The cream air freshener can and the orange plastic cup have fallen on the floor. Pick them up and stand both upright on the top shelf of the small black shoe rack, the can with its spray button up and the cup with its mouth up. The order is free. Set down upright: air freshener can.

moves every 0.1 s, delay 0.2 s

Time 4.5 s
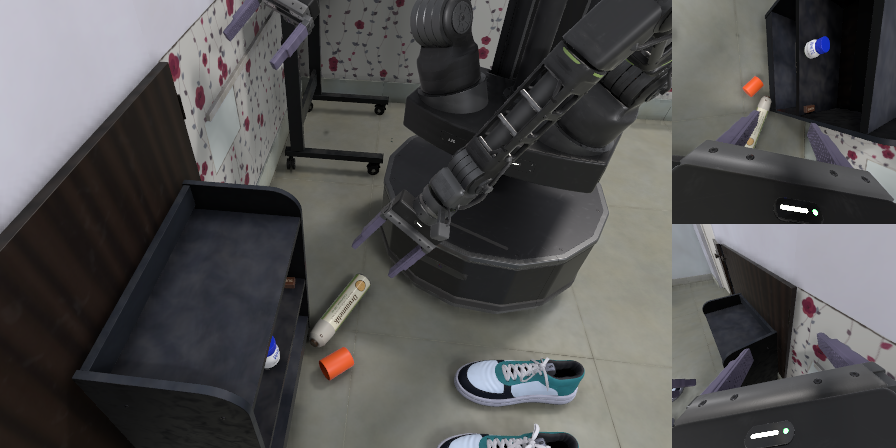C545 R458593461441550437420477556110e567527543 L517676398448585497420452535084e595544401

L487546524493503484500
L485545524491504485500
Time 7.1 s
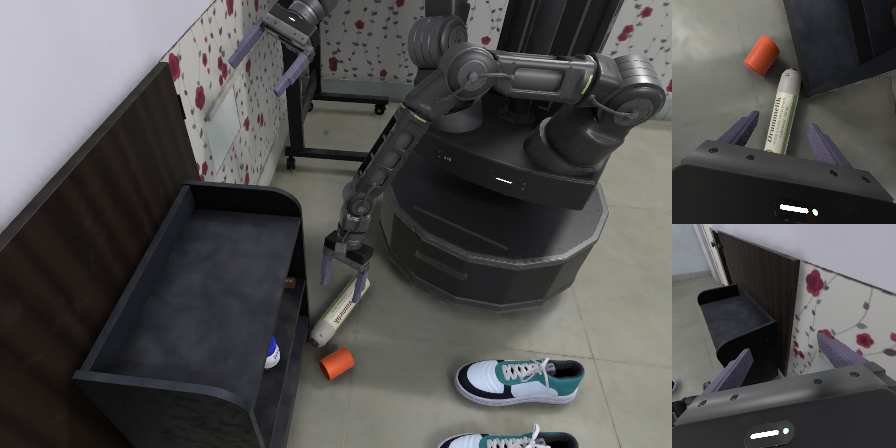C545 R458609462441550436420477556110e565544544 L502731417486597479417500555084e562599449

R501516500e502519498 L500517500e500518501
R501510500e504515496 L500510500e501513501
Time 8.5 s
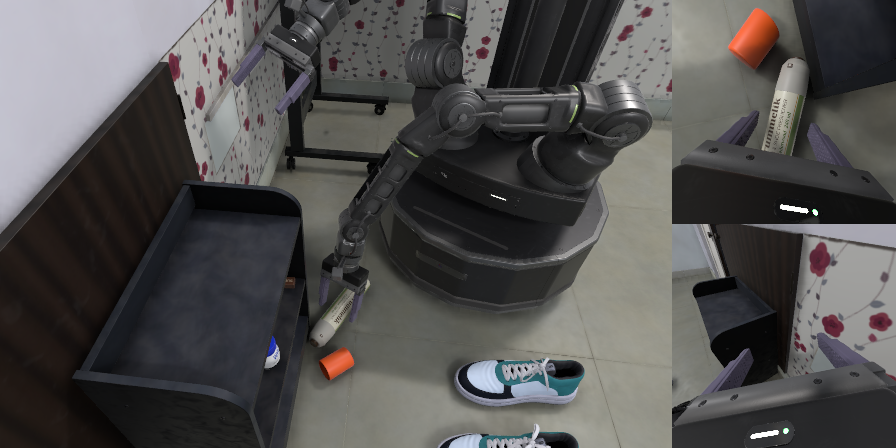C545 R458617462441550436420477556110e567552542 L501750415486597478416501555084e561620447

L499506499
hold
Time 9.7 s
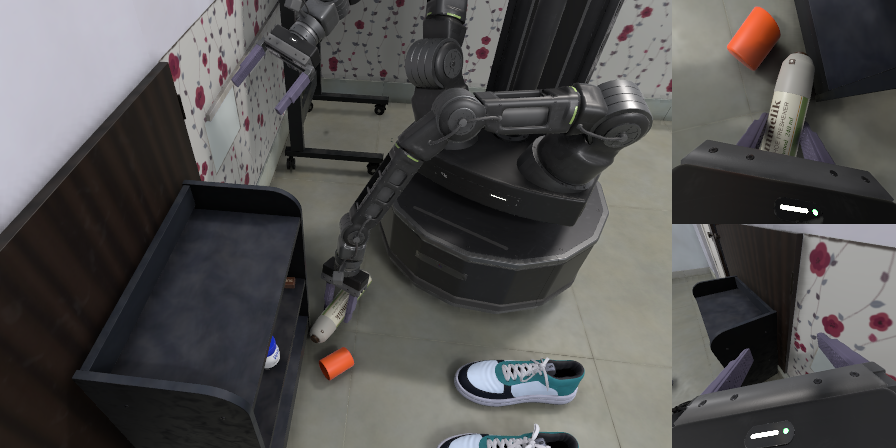C545 R458617462441550436420477556110e567552543 L503743414484596478417499555052e562610447

L523452484495506510500
L519451482494507512500
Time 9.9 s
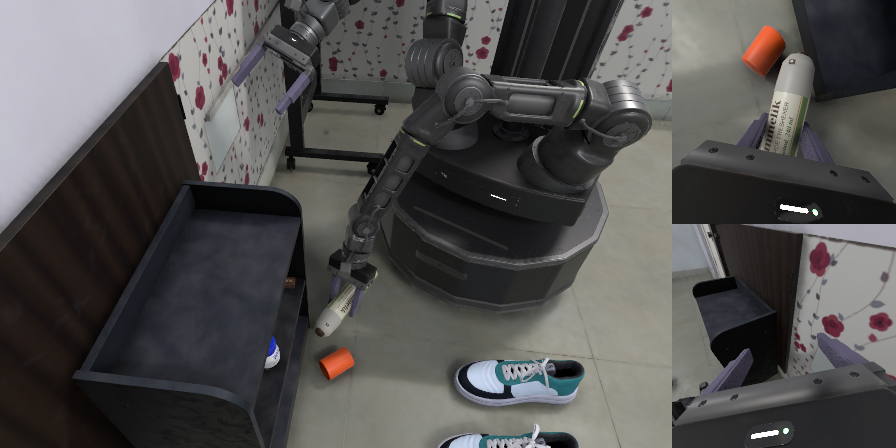C545 R458617462441550436420477556110e567552543 L507736412480595476418497558052e564598447

L512449482493508513500
L506447483493508513500e520461502
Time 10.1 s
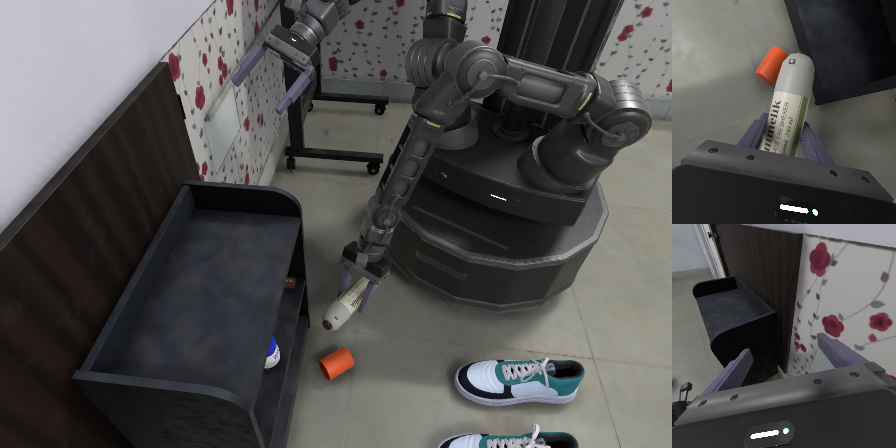C545 R458617462441550436420477556110e567552543 L512726408470592474422492562052e568587448

L501445484493507513500e521464501
L497445485492507513500e522468502
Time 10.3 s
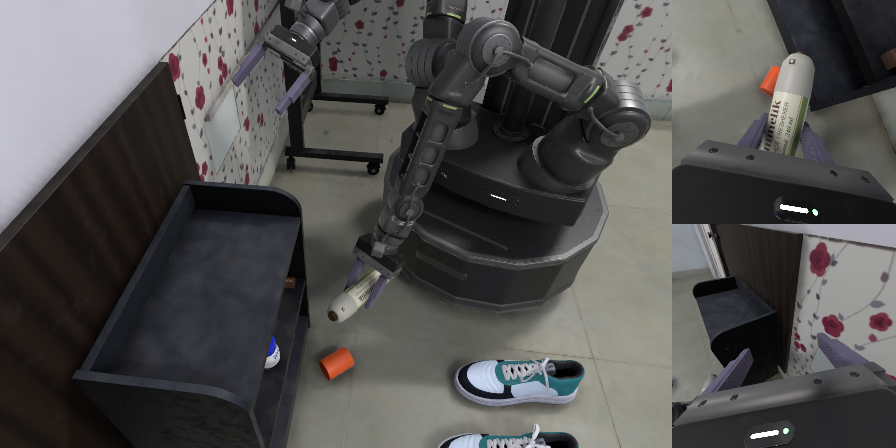C545 R458617462441550436420477556110e567552543 L514714405459587471427488567052e572578449

L494444486492507514500e522472503
L492444487492507514500e522475503
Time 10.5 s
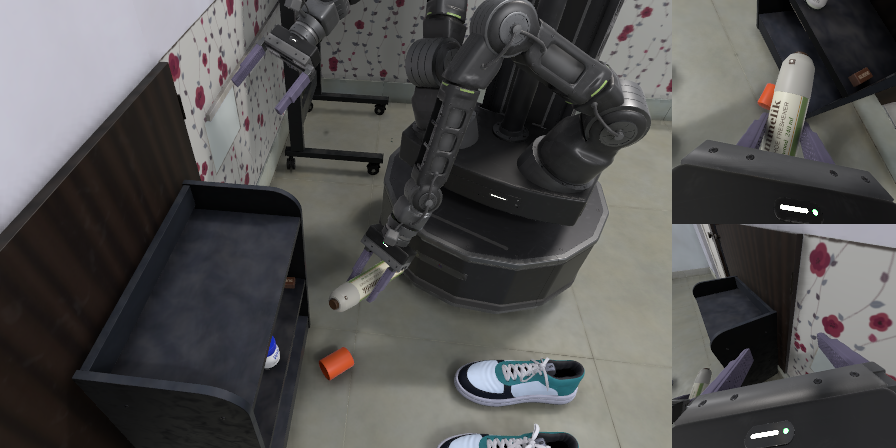C545 R458617462441550436420477556110e566552543 L513699400447579469434485573052e577570449

L490443488492507515500e521478502
L488443488491506515500e520481501
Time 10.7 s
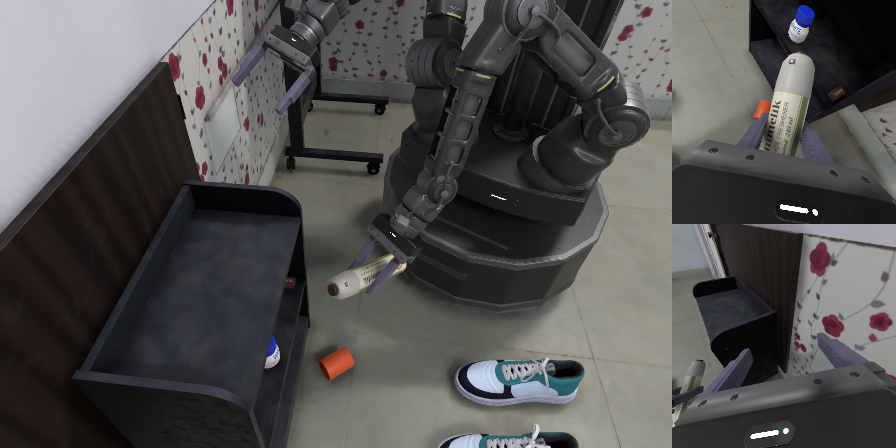C545 R458617462441550436420477556110e566552543 L512687398437571467440483578052e582564449

L487443488491506515500e519483500
L486443489491506515500e517486499
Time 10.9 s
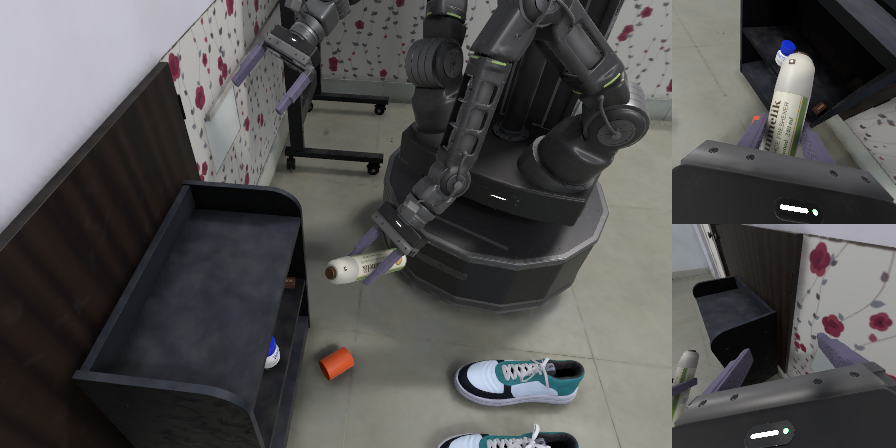C545 R458617462441550436420477556110e567552543 L509674395428561466446482582052e587560449

L485443490491506515500
L483443490491506516500
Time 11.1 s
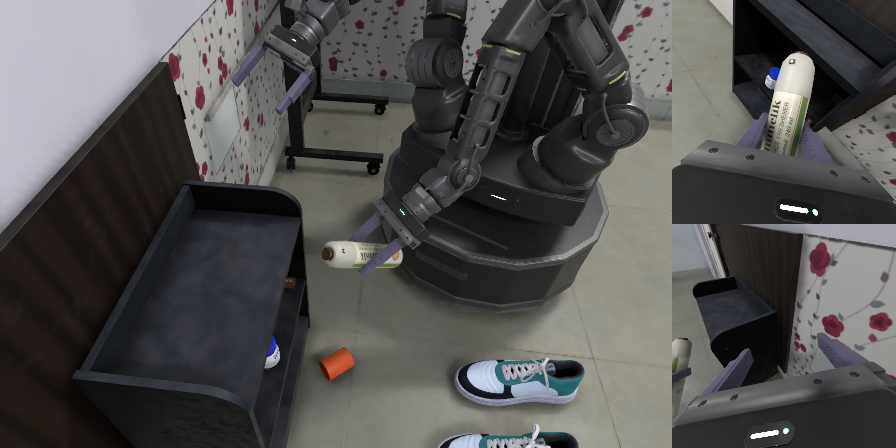C545 R458617462441550436420477556110e567552543 L506662392420550466452482586052e591556449

L481443491491506516500
L481444492491505516500
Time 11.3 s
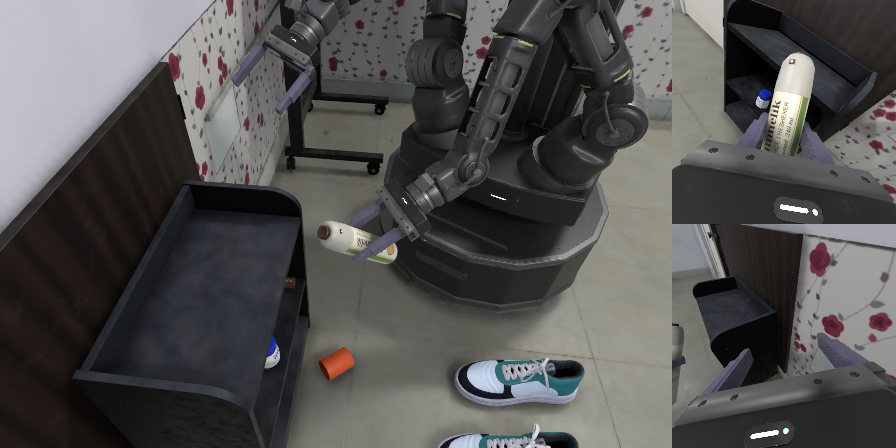C545 R458617462441550436420477556110e567552543 L503649390414538467458483589052e594554448

L479445494490505516500
L476447494490505516500
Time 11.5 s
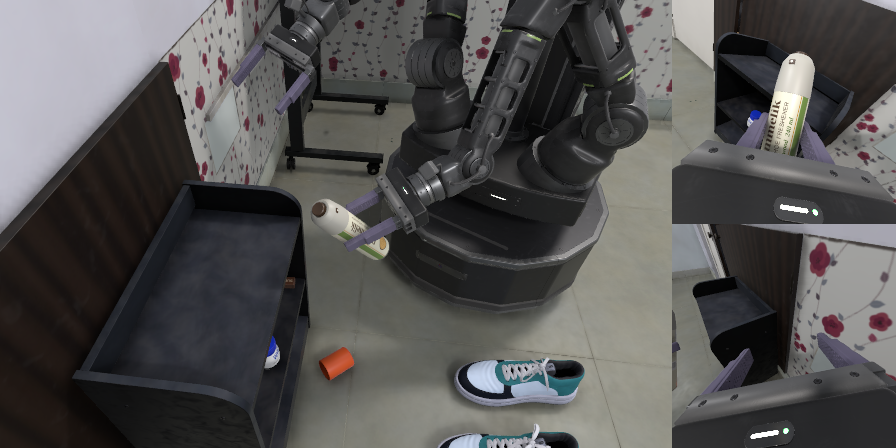C545 R458617462441550436420477556110e567552543 L499640389410529468462484591052e596553448

L473449495490504516500
L470452497491504517500
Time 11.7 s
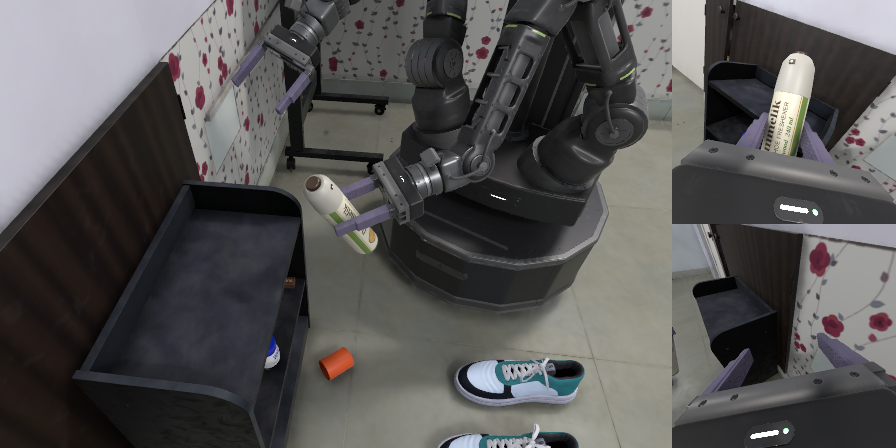C545 R458617462441550436420477556110e567552543 L493626387405512470469488594052e595553448

L464458500491504517500
L459465503490503516500
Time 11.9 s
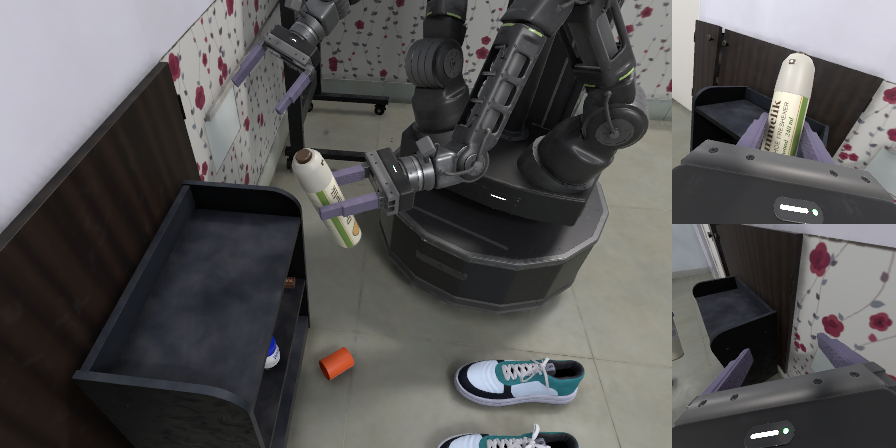C545 R458617462441550436420477556110e567552543 L488617386404502472472491596052e592555447

L455477507492502513500
L453489510495502510500
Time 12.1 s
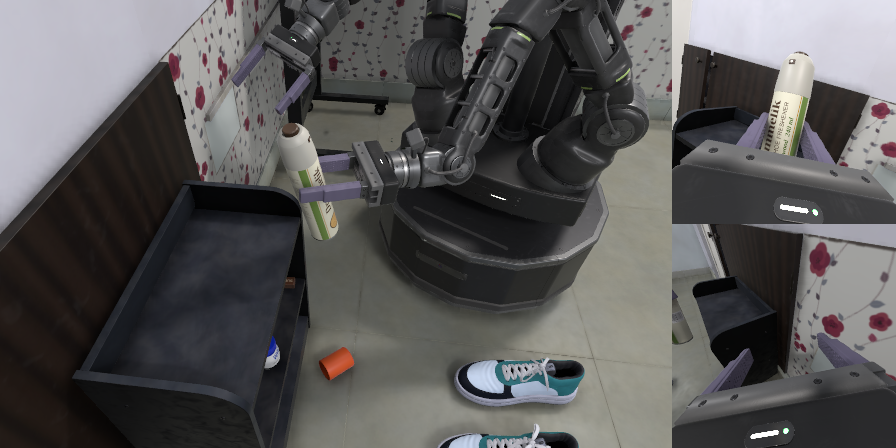C545 R458617462441550437420477556110e567552543 L479609386404488475476495597052e586560447

L458503510497501506500
L467513509
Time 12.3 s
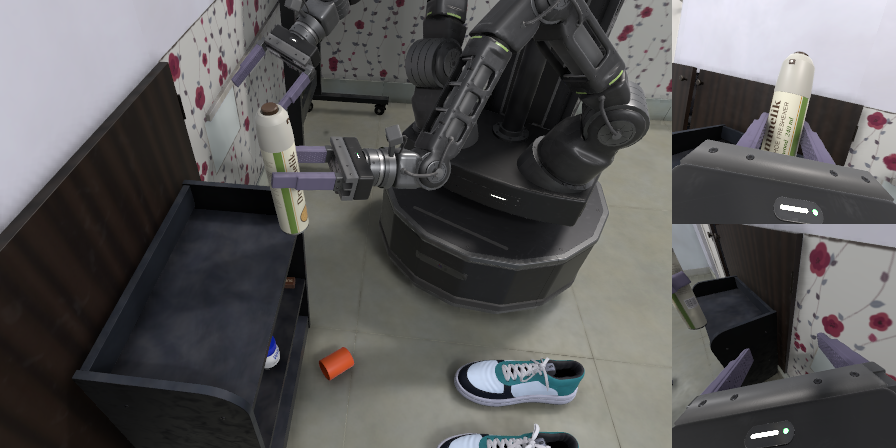C545 R458617462441550437420477556110e567552543 L466604389405476479478499598052e579567447

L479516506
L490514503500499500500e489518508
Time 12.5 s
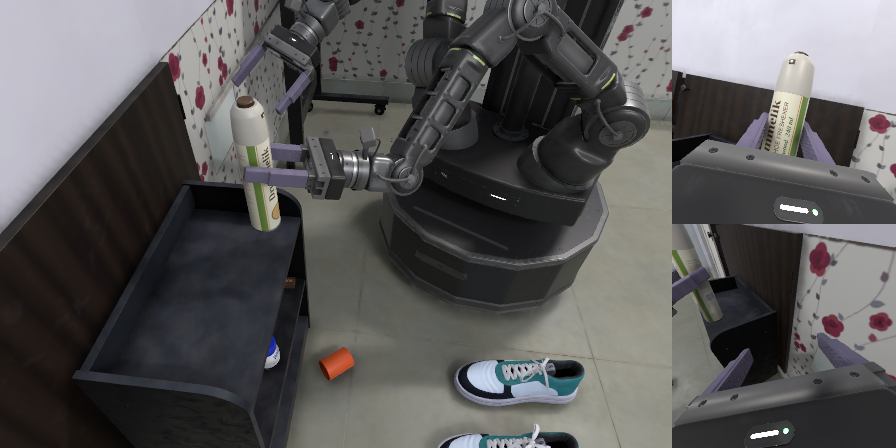C545 R458617462441550437420477556110e567552543 L460606390406474479479500598052e575573446

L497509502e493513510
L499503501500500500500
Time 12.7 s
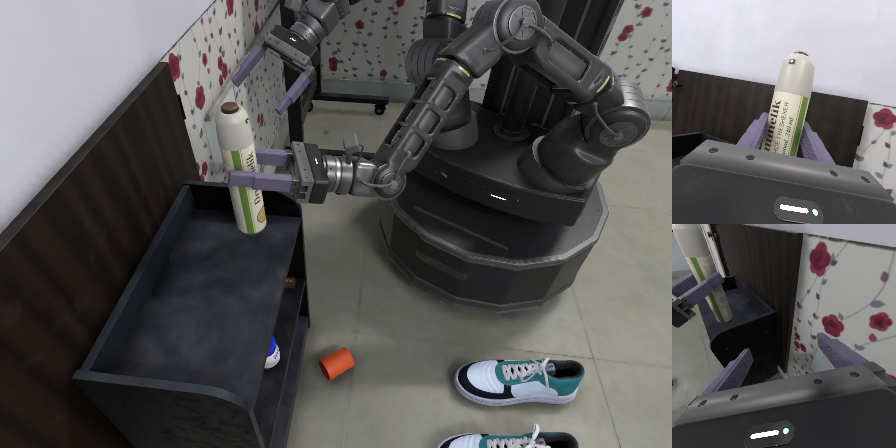C545 R458617462441550437420477556110e567552543 L456610391406474479478500598052e572577448

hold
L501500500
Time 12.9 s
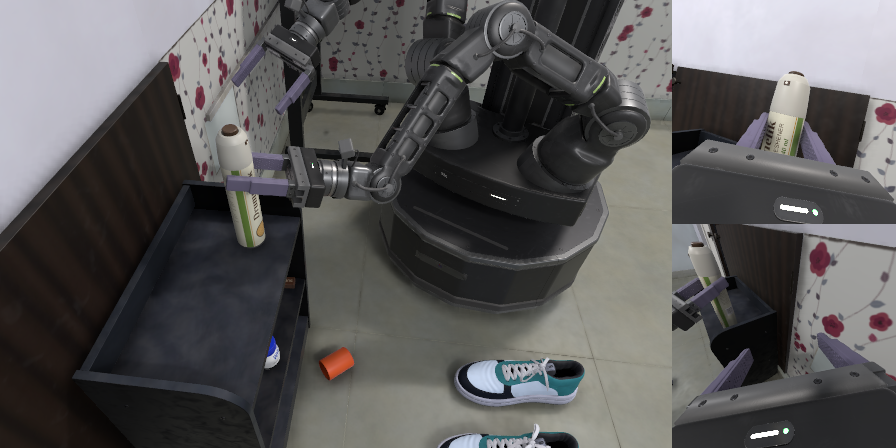C545 R458617462441550436420477556110e567552543 L455611391406473479478500598052e572579449

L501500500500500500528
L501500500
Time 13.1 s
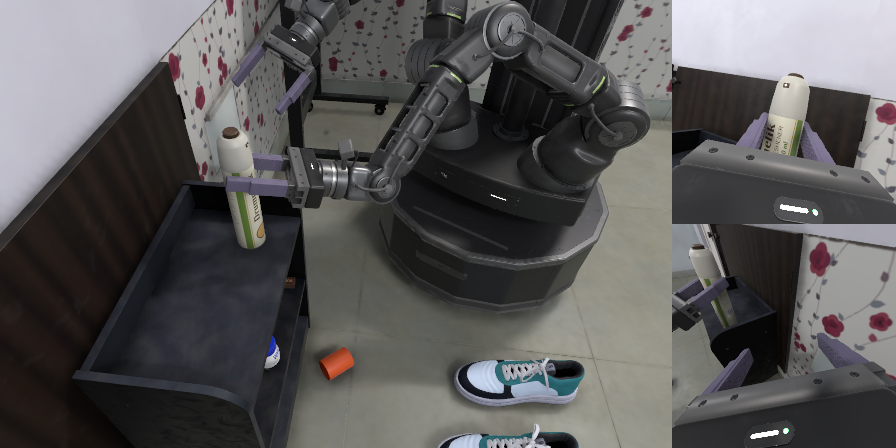C545 R458617462441550436420477556110e567552543 L455611391406473479478500598052e572579449

hold
hold
hold
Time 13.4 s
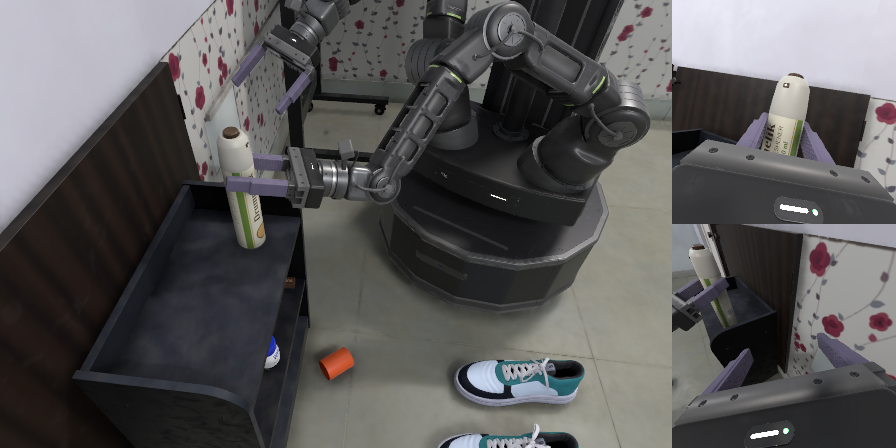C545 R458617462441550436420477556110e567552543 L455611391406473479478500598052e572579449

hold
hold
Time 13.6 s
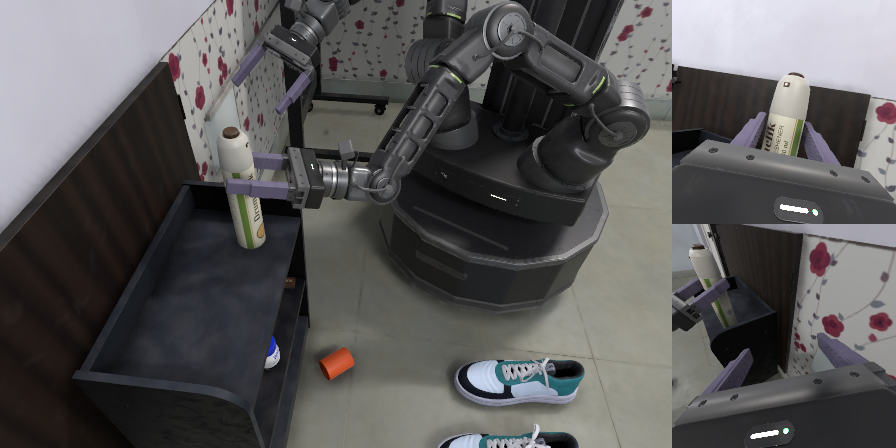C545 R458617462441550436420477556110e567552543 L455611391406474479478500598070e572579449

hold
hold
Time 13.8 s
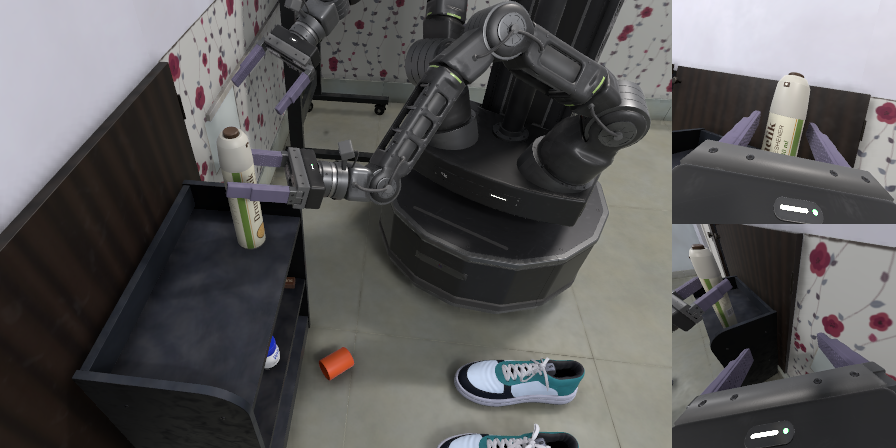C545 R458617462441550436420477556110e567552543 L455611391406474479478500598080e572579449

hold
L508497502
L517496504
L528494506
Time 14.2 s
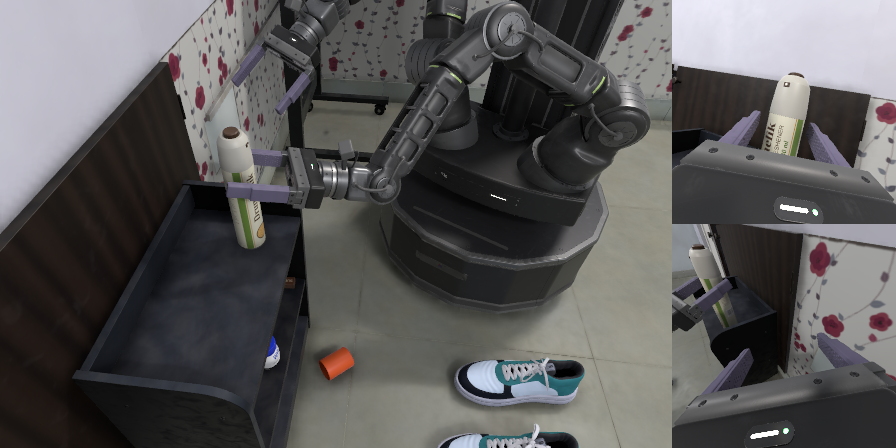C545 R458617462441550436420477556110e567552543 L456611391406474479478500598080e572578449

L537494507500500500500e514483518
L545499508501500499500e515485524
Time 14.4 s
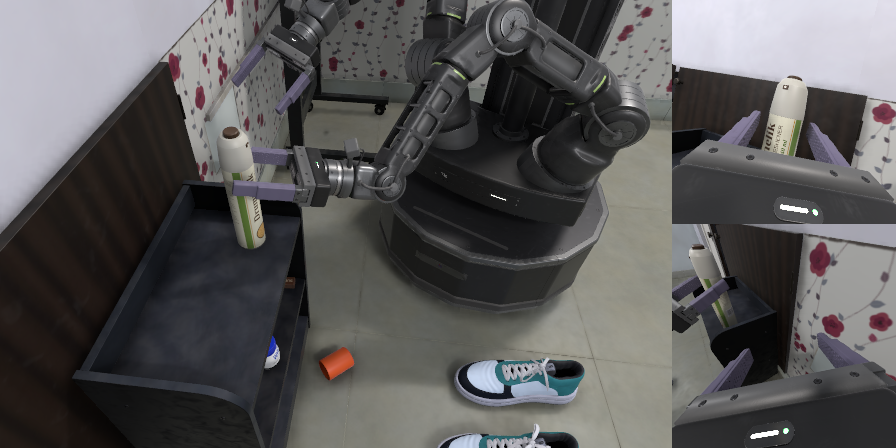C545 R458617462441550436420477556110e567552543 L460611393406474479478500598080e575574451

L549508508501500497500e516485520
L544523505503499492500
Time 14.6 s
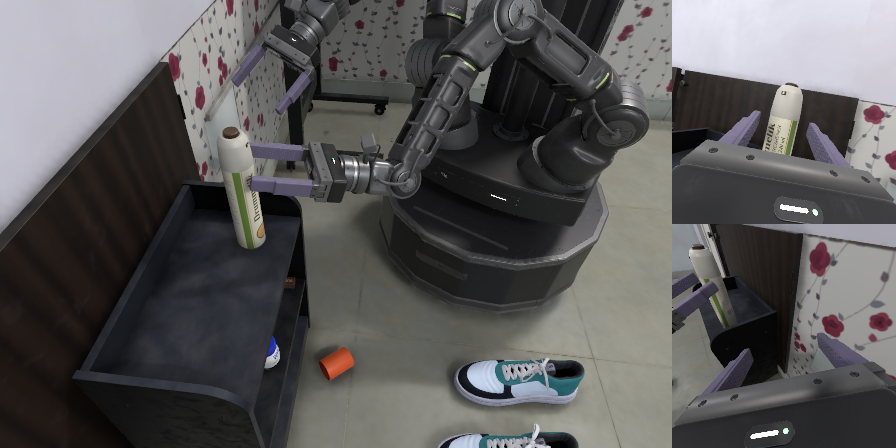C545 R458617462441550436420477556110e567552543 L469610394406474479478500598080e578571456

L536538503505499488500
L529546500506498485500
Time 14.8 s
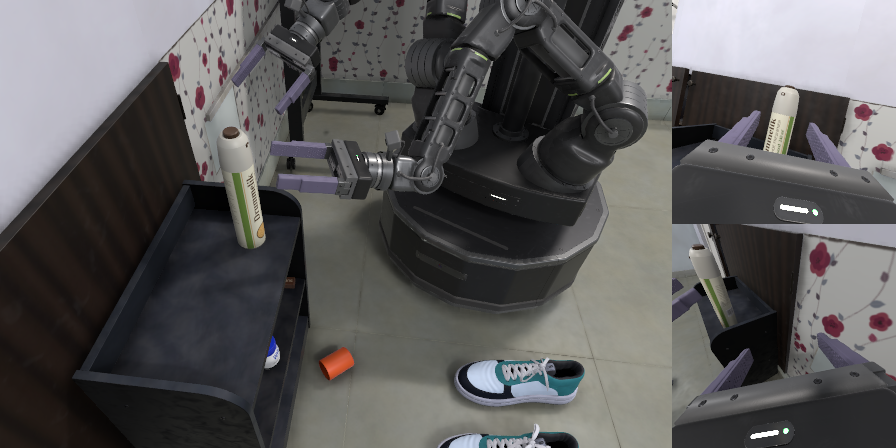C545 R458617462441550436420477556110e567552543 L482615397404481478478499597080e581567459

L523550499507498483500
L519552498508498482500
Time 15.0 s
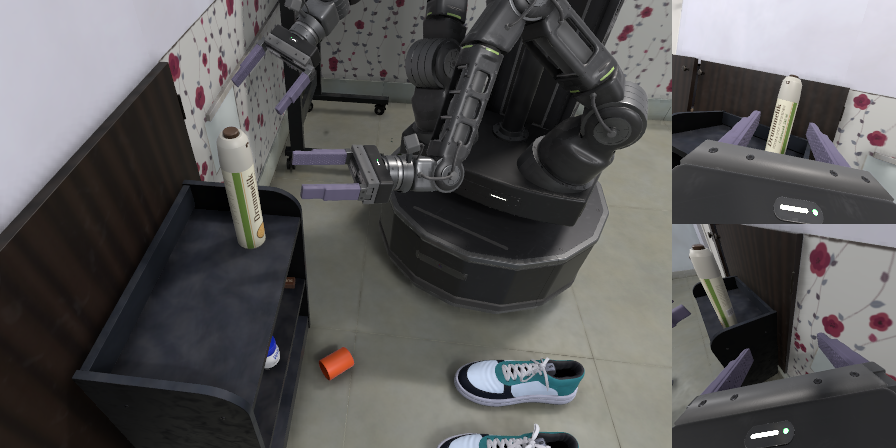C545 R458617462441550436420477556110e567552543 L488625397403492476476497597080e583566460

L517553496507497482500
L514553495507497482500
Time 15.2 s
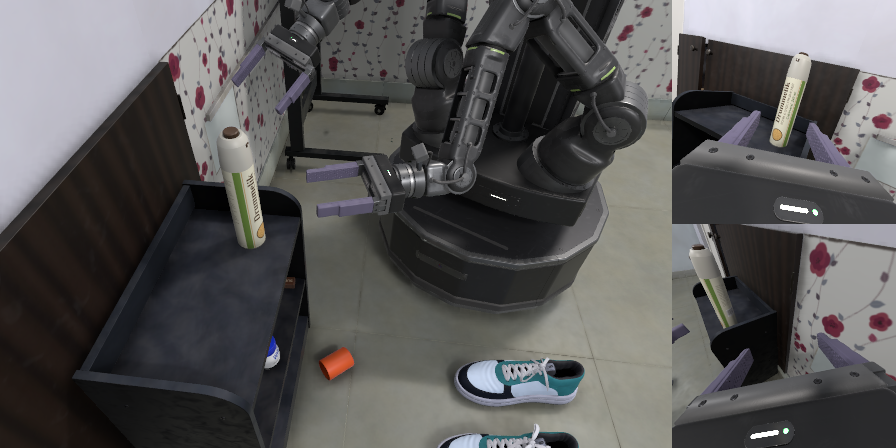C545 R458617462441550436420477556110e567552543 L491633397403503475474495597080e583566460

L512553493507497482500
L510553491507497482500
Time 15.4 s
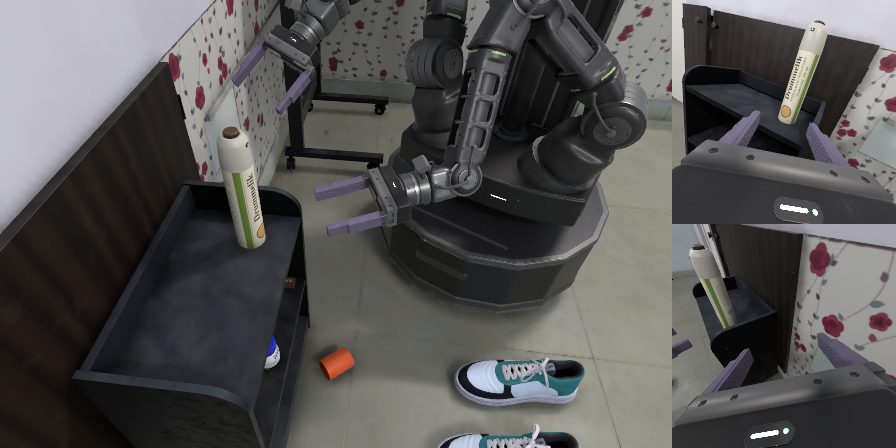C545 R458617462441550436420477556110e567552543 L495645396405517473472493596080e582566459

L508553491507497482500
L506552490507497482500
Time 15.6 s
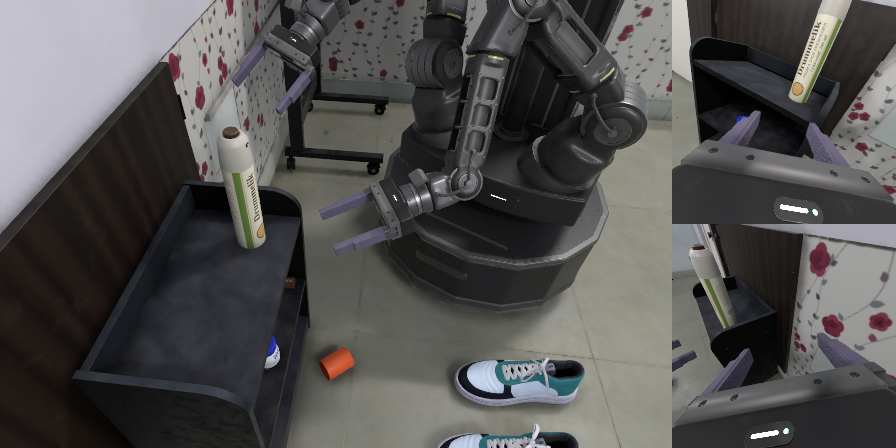C545 R458617462441550436420477556110e567552543 L497657394409531472468492595080e580568457

L506552489507496482500
L506553489507496482500
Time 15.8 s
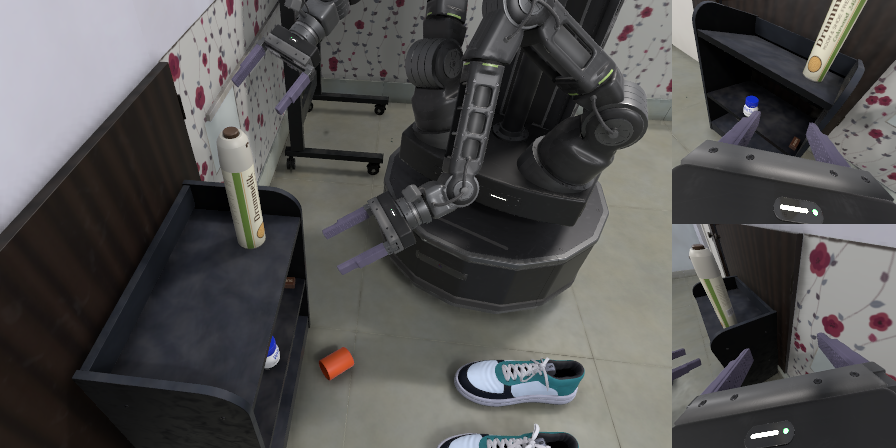C545 R458617462441550436420477556110e567552543 L499669392415544472465491593080e578570454

L506552489507496482500
L506551490507496482500
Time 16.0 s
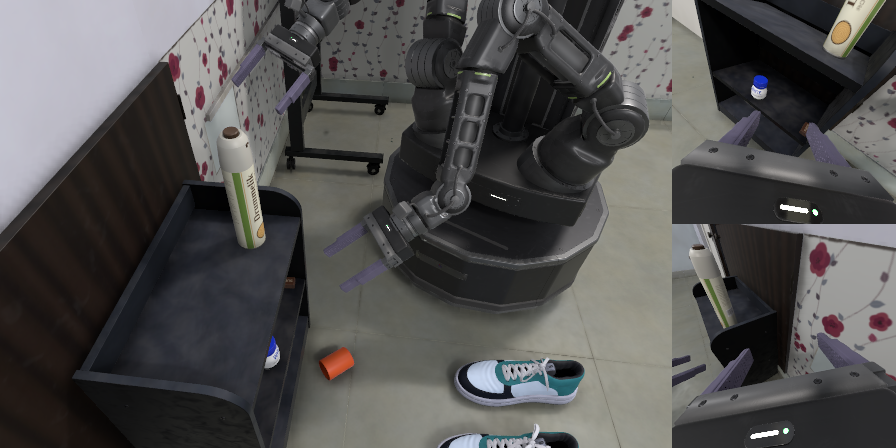C545 R458617462441550436420477556110e567552543 L500681390422557473461491592080e575573449

L505552491506496482500e491515462
L504552491506496482500e493518456
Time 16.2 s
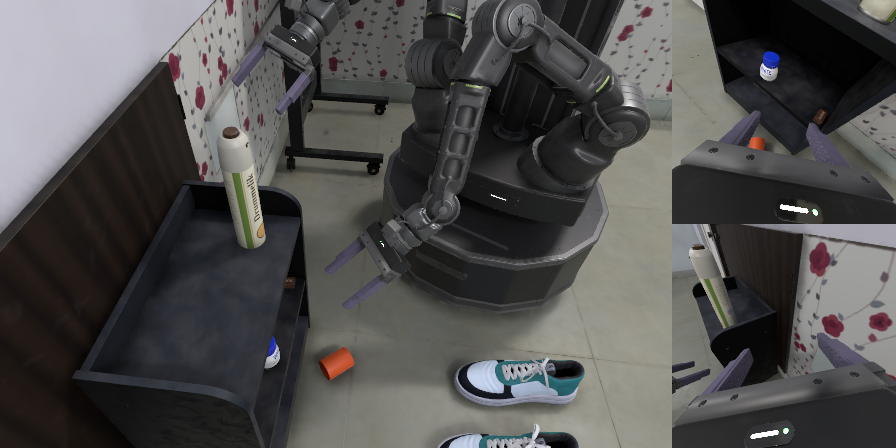C545 R458617462441550436420477556110e567552543 L501692387432568474457491590080e573577443

L502551492506496482500e496523449
L501551492506495482500
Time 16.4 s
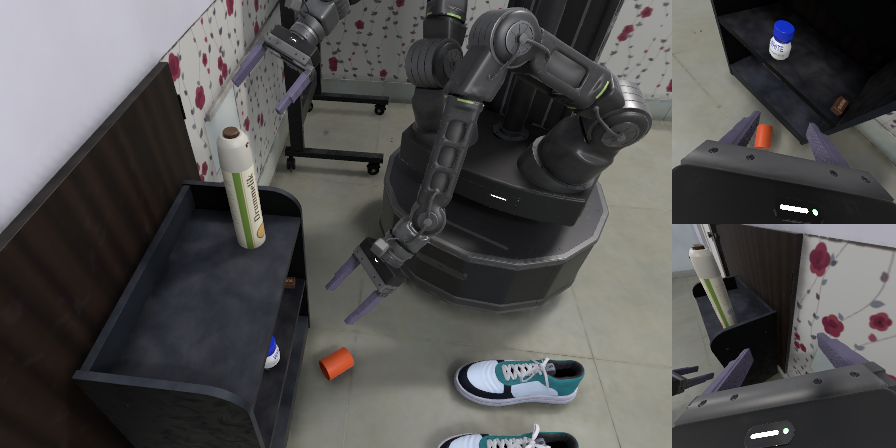C545 R458617462441550436420477556110e567552543 L502707385445580476452493588080e571581434

L500549491505495484500
L498543491504496488500
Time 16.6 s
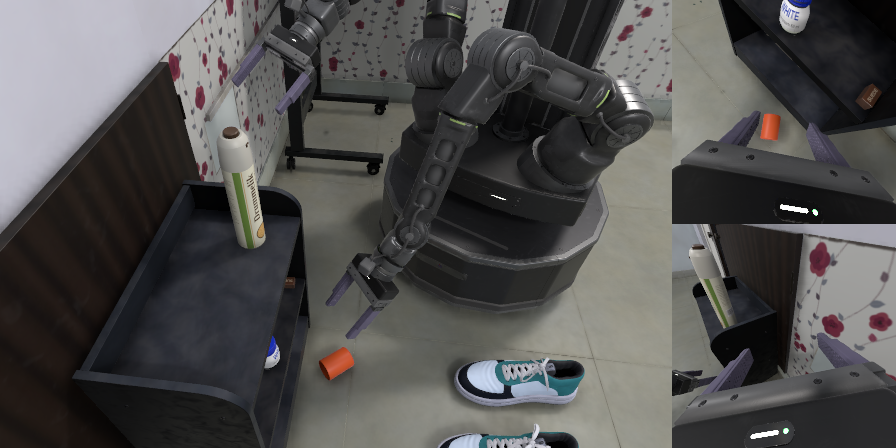C545 R458617462441550436420477556110e567552543 L502719383458588478448496586080e571588421

L497538493503498491500
L496528495502499495500
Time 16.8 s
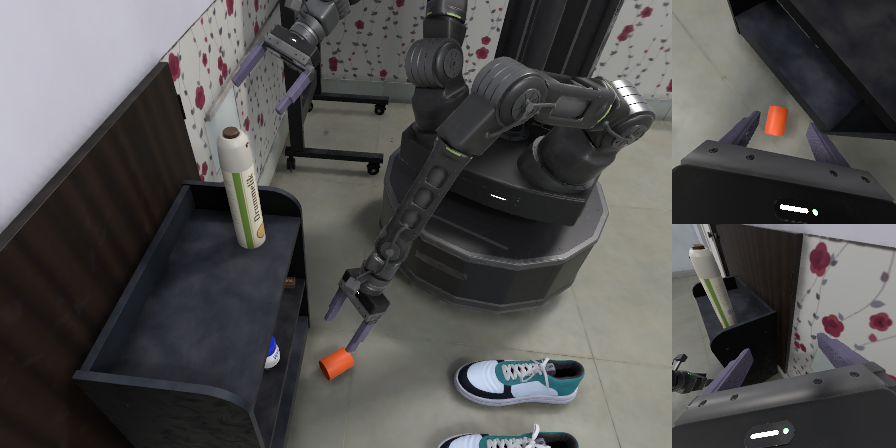C545 R458617462441550436420477556110e567552543 L501729381467592480446499584080e572598410

L497519497
L498509499
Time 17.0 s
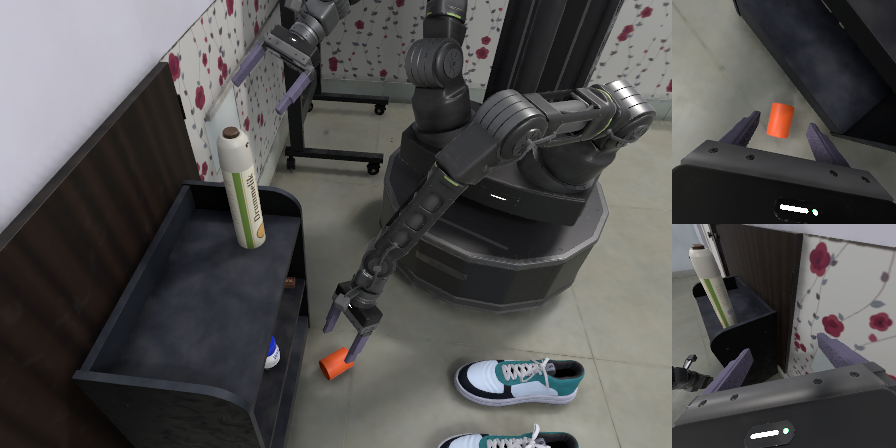C545 R458617462441550436420477556110e567552543 L501735380471594481445500583080e572606406

hold
R501499500
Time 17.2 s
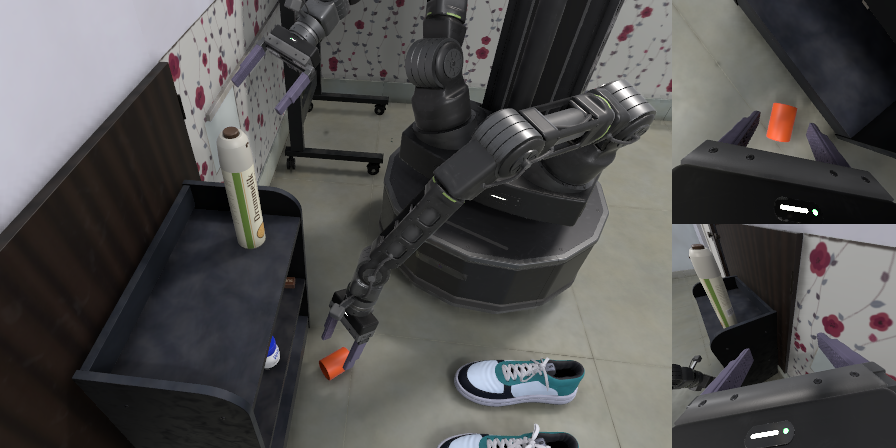C545 R458617462441550436420477556110e567552543 L500738380472594481445500583080e572609406

hold
L500499500
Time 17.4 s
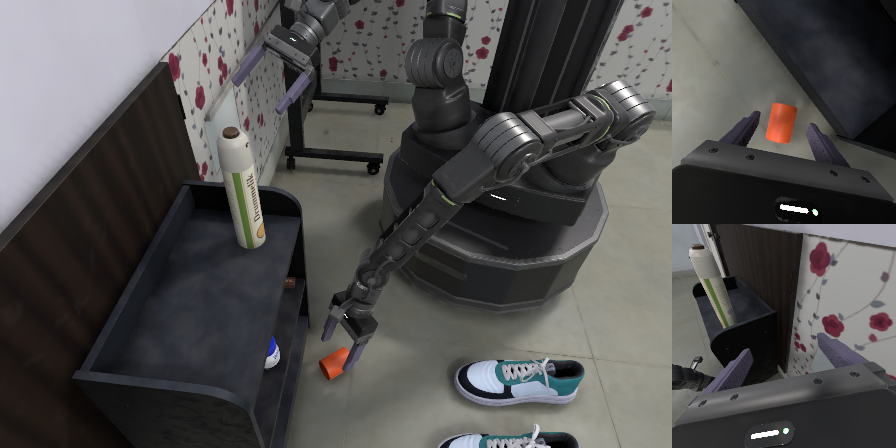C545 R458618461441550436420477556110e566552543 L500738380472594481445500583080e572609406

L499504499
L497510498
L495516496
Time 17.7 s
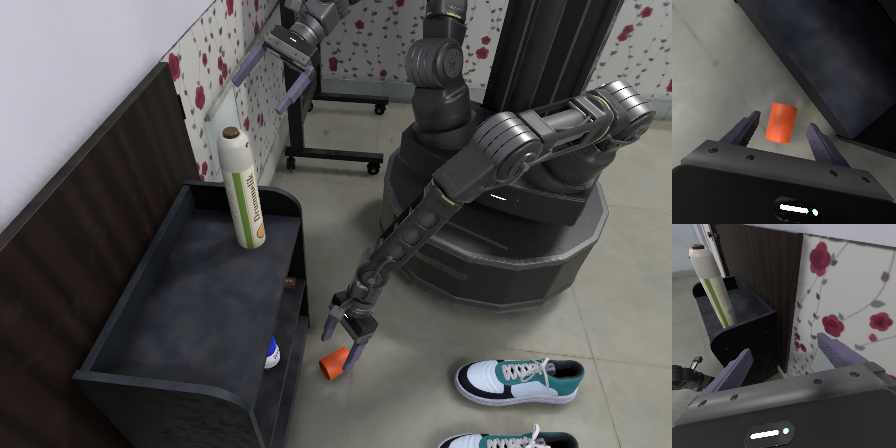C545 R458618461441550436420477556110e566552543 L500738380471594481445500583080e572610406

L494521495
L494522495
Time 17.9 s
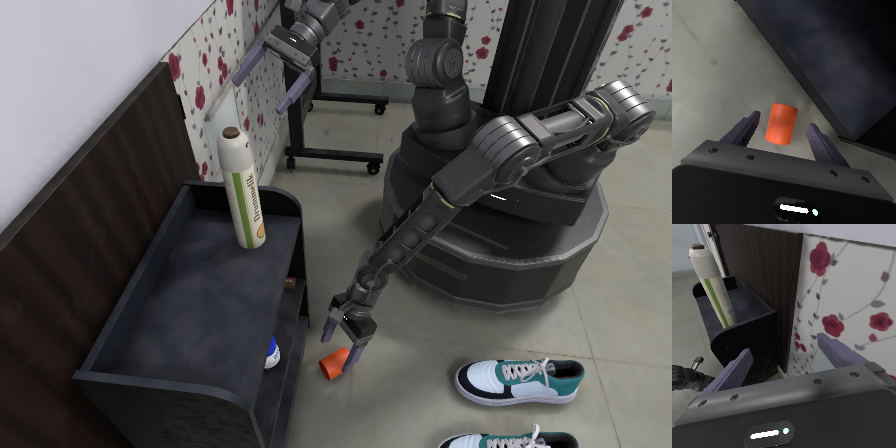C545 R458618461441550436420477556110e566552543 L499742379472594481445500583080e572615405

L494521496499500501469
L495516497
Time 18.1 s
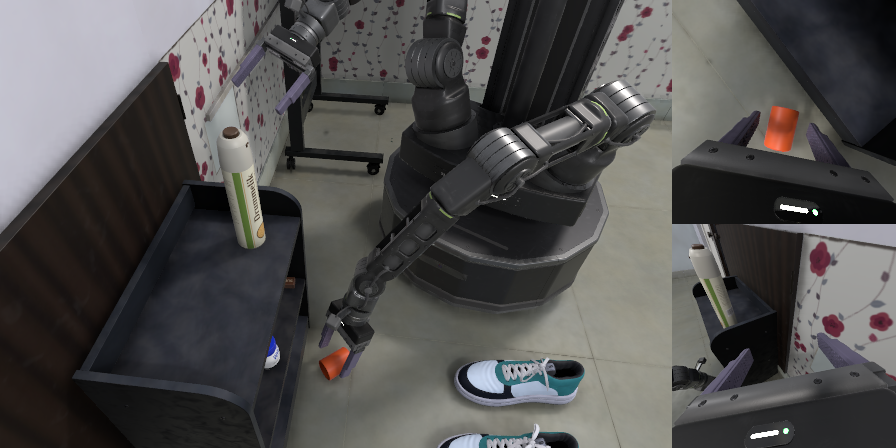C545 R458618461441550436420477556110e567552543 L498747378472594481445500583080e572621405

L497511498
L498505499
